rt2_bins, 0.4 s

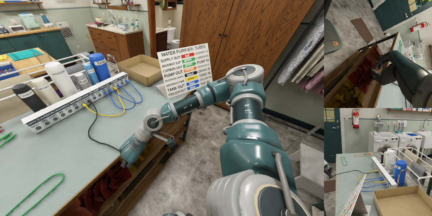R 380 -80 861, 32 14 -94, -40 92 1, 17, tips 15 31 124, 23 64 125, 6 64 125, -10 40 66, -21 39 59. Base. Head -36 43. Camera 119 -53 1375, 59 -43 -68, -59 -81 0

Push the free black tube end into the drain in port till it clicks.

0 131 128 120 128 128 128 202 128 122 130 129 131 129 128 130 129 128 128 129 128 128 129 128 128 128 128 128
